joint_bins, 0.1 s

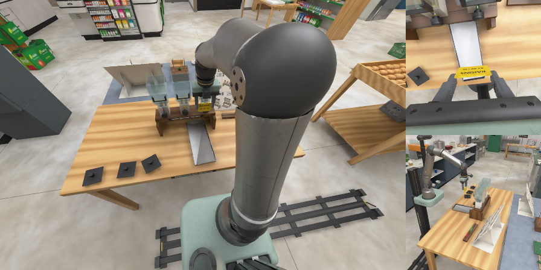R joints -28 10 -24 105 4 62 4, 491 50 318, 6 0 -100, -3 -100 0, 63. Torso joints 586. Base. Camera 5 138 740, 59 -10 -80, -16 -99 0

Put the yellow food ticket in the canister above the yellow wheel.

126 134 131 113 129 137 133 123 128 128 128 128
